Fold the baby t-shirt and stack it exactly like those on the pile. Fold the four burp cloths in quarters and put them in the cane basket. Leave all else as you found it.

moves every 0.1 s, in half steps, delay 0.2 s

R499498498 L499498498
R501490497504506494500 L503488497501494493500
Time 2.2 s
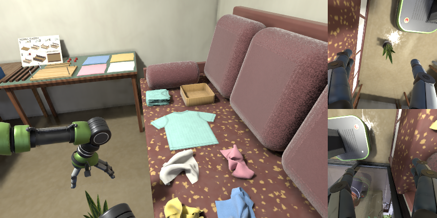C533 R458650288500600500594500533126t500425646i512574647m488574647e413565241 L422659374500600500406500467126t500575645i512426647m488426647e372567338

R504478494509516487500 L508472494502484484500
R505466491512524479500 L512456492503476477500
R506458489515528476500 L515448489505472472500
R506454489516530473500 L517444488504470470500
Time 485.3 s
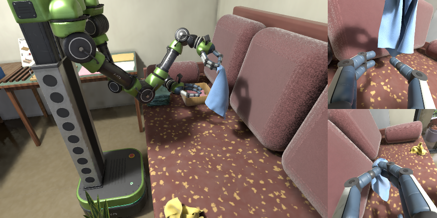C533 R556585469535550421406515468000t500490643i512499645m488502646e465618476 L539629487593511464463500407032t500525645i512476647m488476647e413640549

hold
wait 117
L509496509500512500500
L519494518499526498500
L528492527499538498500
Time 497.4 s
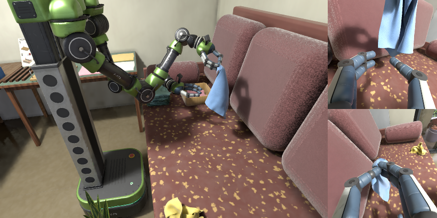C533 R556585469535550421406515468000t500490643i512499645m488502646e465618476 L539629487592511463462500407032t500525645i512476647m488476647e414640549

L531492530499542498500
L531490530499544498500
L531490530499544498500
L531490530499544498500
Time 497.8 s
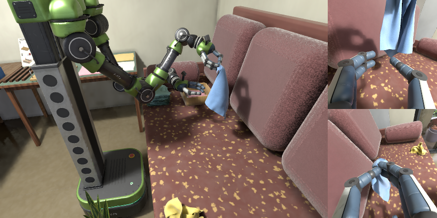C533 R557585469535550421406515468000t500490643i512499645m488502646e465618476 L544628491582510444443500418032t500525645i512476647m488476647e424637550

L532490527499544498500
L535490515499544498500
L538492501499542498500
L539492489497542499500
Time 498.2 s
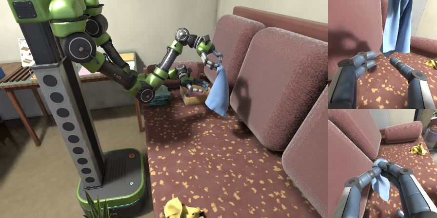C533 R556585469535550421406515468000t500490643i512499645m488502646e465619476 L549627494568509427427500432032t500525645i512476647m488476647e436633552

L536492483497540499500
L527492472498530501500
L517494464
L510496454
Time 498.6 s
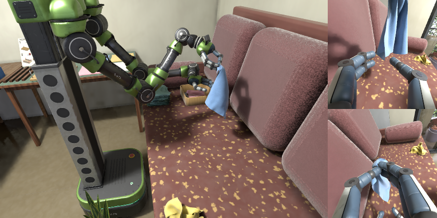C533 R557585469535550421406515468000t500490643i512499645m488502646e465619476 L555626492548507412412500452032t500525645i512476647m488476647e457619552

L506498451502502499500
L506498451
L505500454
L505500467
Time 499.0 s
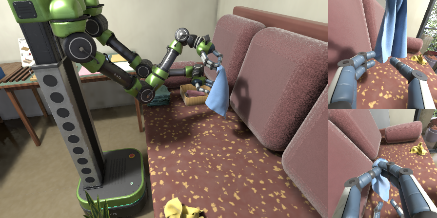C533 R556585469535550421406515468000t500490643i512499645m488502646e465619476 L557626486545507411411500455032t500525645i512476647m488476647e461616550

L501498482
hold
hold
L497498499
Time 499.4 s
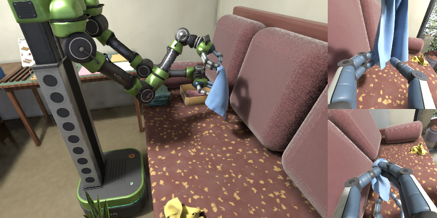C533 R556585469535550421406515468000t500490643i512499645m488502646e465619476 L558626481545507411411501455032t500525645i512476647m488476647e463614548

hold
hold
hold
hold
hold
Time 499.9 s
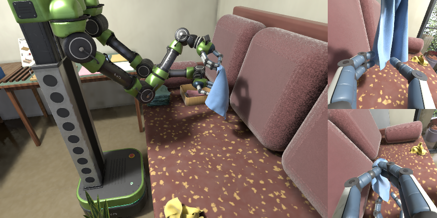C533 R556585469535550421406515468000t500490643i512499645m488502646e465619476 L558626480545507411411500455032t500525645i512476647m488476647e462614547

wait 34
Lt500498500i500503500m500503500
Lt500495500i500506500m500506500
hold
Lt500495500i500506500m500506500
Lt500495500i500506500m500506500
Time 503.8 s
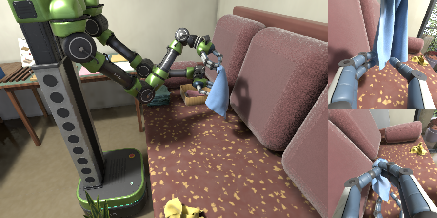C533 R556585469535550421406515468000t500490643i512499645m488502647e465619476 L558626480545507411411500455025t500522645i512480647m488480647e462614547

Lt500495500i500506500m500506500
Lt500495500i500506500m500506500
Lt500495500i500506500m500506500
Lt500495500i500506500m500506500
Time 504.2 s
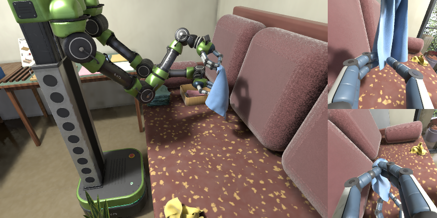C533 R556585469535550421406515468000t500490643i512499645m488502647e465619476 L558626480545507411411500455012t500516645i512486647m488487647e462614547

Lt500495500i500506500m500506500
Lt500495500i500506499m500506499
Lt500495500i500506499m500506499
Lt500495500i500506500m500506500
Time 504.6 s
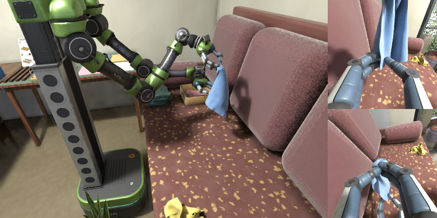C533 R556585469535550421406515468000t500490643i512499645m488502647e465619476 L558626480545507411411500455001t500511645i512492647m488493647e462614547

Lt500494500
Lt500495498i500504498m500504498
Lt500483492i500513494m500513494
Lt500475485i500520489m500520489
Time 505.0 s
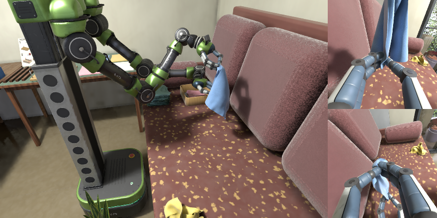C533 R556585469535550421406515468000t500490643i512499645m488502647e465619476 L558626480545507411411500455000t500508647i512496648m488496648e462614547

Lt500471482i500524487m500523487
Lt500473483
Li500522488
hold
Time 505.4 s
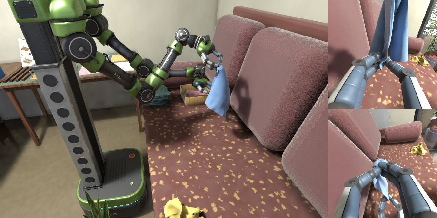C533 R556585469535550421406515468000t500490643i512499645m488502647e465619476 L558626480545507411411500455000t500505645i512498647m488499647e462614547

hold
hold
hold
hold
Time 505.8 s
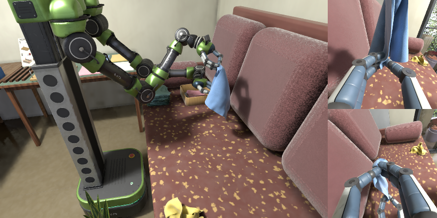C533 R556585469535550421406515468000t500490643i512499645m488502647e465619476 L558626480545507411411500455000t500505645i512498647m488499647e462614547

hold
L497496499
hold
hold
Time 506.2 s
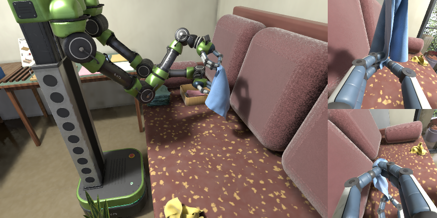C533 R556585469535550421406515468000t500490643i512499645m488502647e465619476 L558626480545507411411500455000t500505645i512498647m488499647e462614547

hold
hold
hold
hold
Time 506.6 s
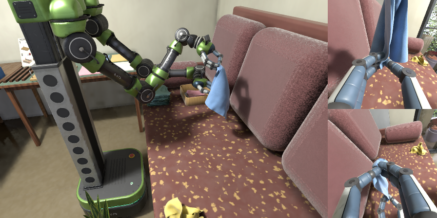C533 R556585469535550421406515468000t500490643i512499645m488502647e465619476 L558626480545507411411500455000t500505645i512498647m488499647e462614547

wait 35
R495502489499488498500 L495486502505496496500
R494506476497478499500t500517491i500491494m500486491 L495474504510492493500
R491510467497468499500t500502498i500507499m500503497 L494462507513488490500
R490510463497464499500t500488502i500522502m500518500 L494458507515488489500
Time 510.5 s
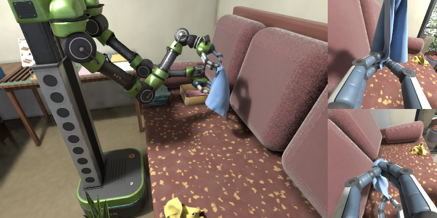C533 R556586468539550423408515463000t500490643i512500645m488502647e464620474 L558625481547508412412503453000t500505645i512498647m488499647e461615547

R490512463499462498500t500483503i500519502m500521501 L494458507517488488500
R492512462499462498500t500483503i500519502m500520501 L495458509517488488500
R492512462499464498500t500492501i500510501m500510500 L495460509517488488500
R492510462497464497500 L495458509515486489500
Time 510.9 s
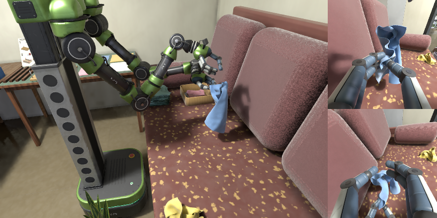C533 R556587463552549430416515448023t500478645i512518646m488519647e459625469 L557619482552513416415511449000t500505645i512498647m488499647e458618548

R492510462498464496500 L495458509515488489500
R490512463497462497500 L495458509517488488500
R484520465497460497500 L495454509521488488500
R477530469495458494500 L493450508526486488500
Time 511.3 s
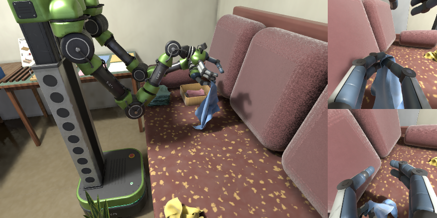C533 R555590456568547444431515429034t500474646i512525647m488525646e452632458 L557612483560517422420523444000t500505645i512498647m488499646e455621547

R473536470494458492500 L493446508527486488500
R472540471494458492500 L493446508527486488500
R470540472493458490500 L493446510527486488500
R471540474493456490500 L493446510530484489500
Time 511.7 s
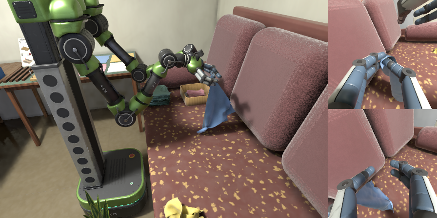C533 R552595451581543460450515415034t500474646i512525647m488525646e440637450 L557604485567523429426536443000t500505645i512499647m488500646e454621546

R471540474493456490500 L493444510530484489500
R472538473491456491500 L494444507530486489500
R472540471492458493500 L493446510530486489500
R472540473494458492500 L493446510530486489500
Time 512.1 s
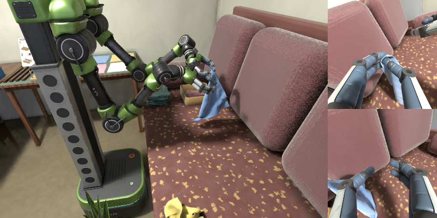C533 R548602447590537479473513405035t500474646i512525647m488526646e428640445 L556596486574530440434550444000t500505645i512499647m488500646e456619543

R472540473494456492500 L493446510530486489500
R471540476493456490500 L494448507528486489500
R471544494494456487500 L496458506520490491500
R470548516497458484500 L496470502511494495500
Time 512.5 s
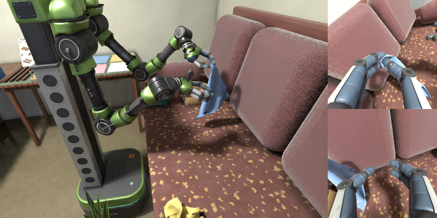C533 R544609443594533500497509400035t500474646i512525647m488526646e421641443 L556588488580534451442563449000t500505645i512499647m488500646e459616540

R469554534499458483500 L497482503
R471556542500458485500 L497486503
R469558543500458485500 L497486503
R469558543500458485500 L496486502
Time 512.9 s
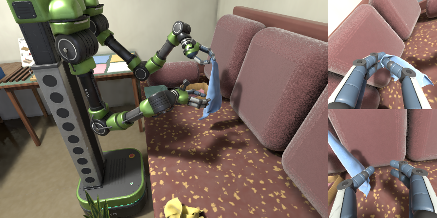C533 R539617447594525522521507402035t500474646i512525647m488526646e416642444 L555584488582535454444567450000t500505645i512499647m488500646e461614538

R471558542501458482500 L498486501
R471558542501458482500 L498488501
R471558542499458483500 L498488501
R472554541500460485500 L496488502
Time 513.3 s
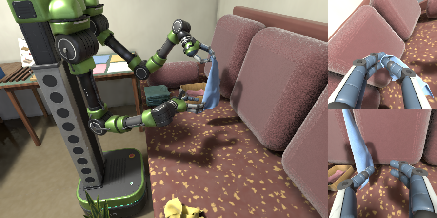C533 R535625453590517541541504409035t500474646i512525647m488526646e415642444 L555582488582535454444567450000t500505645i512499647m488500646e461613538

R478538530500470489500
hold
hold
hold
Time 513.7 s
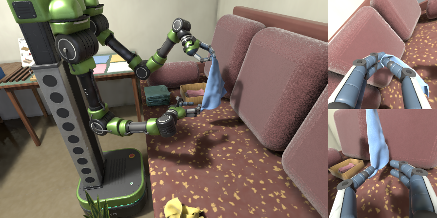C533 R531634460580510559559500419035t500474646i512525647m488526646e417642443 L555581488582535454444566450000t500505645i512499647m488500646e462612537

hold
hold
hold
R499500503 L499498503
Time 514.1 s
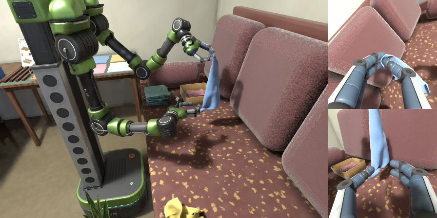C533 R531634460580510560560500420035t500474646i512525647m488526646e417642443 L555581488582535454444566450000t500505645i512499647m488500646e462612537

hold
hold
R499498503 L497498503
hold
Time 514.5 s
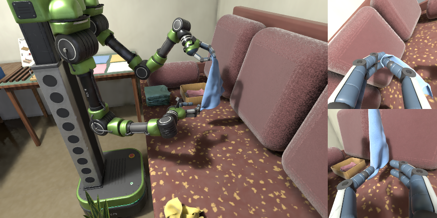C533 R531634460580510560560500420035t500474646i512525647m488526646e417642443 L556581488582535454444566450000t500505645i512499647m488500646e462612538

hold
hold
hold
hold
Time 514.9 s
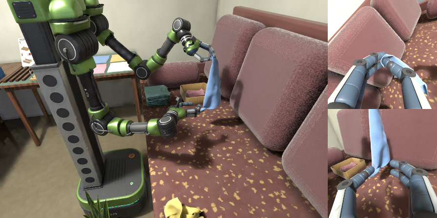C533 R531634460580510560560500420035t500474646i512525647m488526646e417642443 L556581489582535454444566450000t500505645i512499647m488500646e462612538

hold
hold
hold
hold
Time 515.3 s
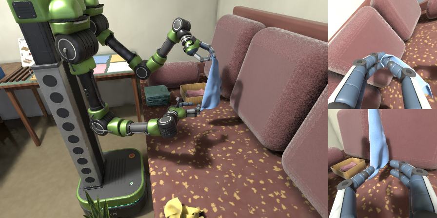C533 R531634460580510560560500420035t500474646i512525647m488526646e417642443 L556581489582535454444566450000t500505645i512499647m488500646e462612538

hold
hold
hold
hold
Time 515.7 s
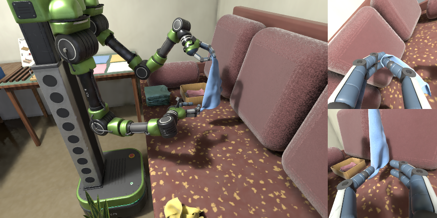C533 R531634460580510560560500420035t500474646i512525647m488526646e417642443 L556581489582535454444566450000t500505645i512499647m488500646e462612538

hold
hold
hold
hold
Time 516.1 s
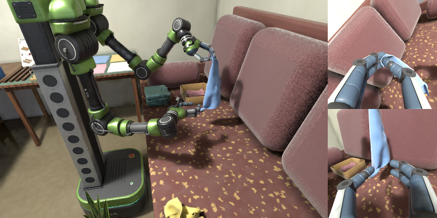C533 R531634460580510560560500420035t500474646i512525647m488526646e417642443 L556581489582535454444566450000t500505645i512499647m488500646e462612538

hold
hold
hold
hold
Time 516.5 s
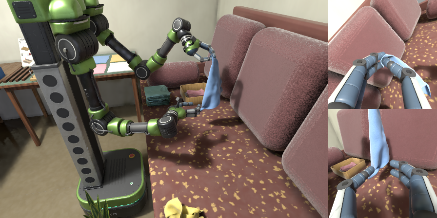C533 R531634460580510560560500420035t500474646i512525647m488526646e417642443 L556581489582535454444566450000t500505645i512499647m488500646e462612538

hold
hold
hold
hold
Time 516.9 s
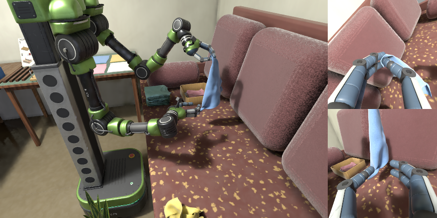C533 R531634460580510560560500420035t500474646i512525647m488526646e417642443 L556581489582535454444566450000t500505645i512499647m488500646e462612538

hold
hold
hold
hold
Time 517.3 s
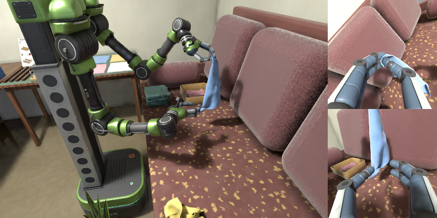C533 R531634460580510560560500420035t500474646i512525647m488526646e417642443 L556581489582535454444566450000t500505645i512499647m488500646e462612538

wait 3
R496500502 L500498500489494505500
R495500502500502500500 L501498497476486511500
R493500503500504500500 L505498496466482518500
R493500503 L505498496463480519500
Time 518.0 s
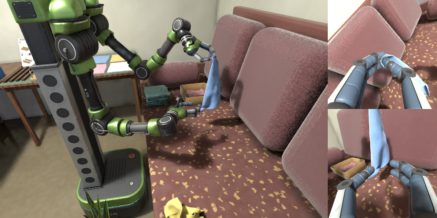C533 R531634460580510559560500420035t500474646i512525647m488526646e417642443 L556581488582534455444563446000t500505645i512499647m488500646e462613538

R493500503500504500500 L505498496461480520500
R493500503500504500500 L505500496460480518500
R493500503500504500500 L505500496460480518500
R493500503500504500500 L505498496462478517500
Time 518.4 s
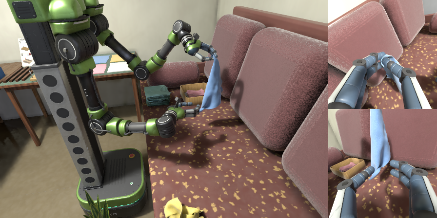C533 R530634461581510558558500418035t500474646i512525647m488526646e415642444 L557581487584534457445543428000t500505645i512499647m488500646e460614539

R495500502500504500500 L505498496463478519500
R495500502500504500500 L505498496461480520500
R495500502500504500500 L506498495460480518500
R493500503500504500500 L506498495459480516500
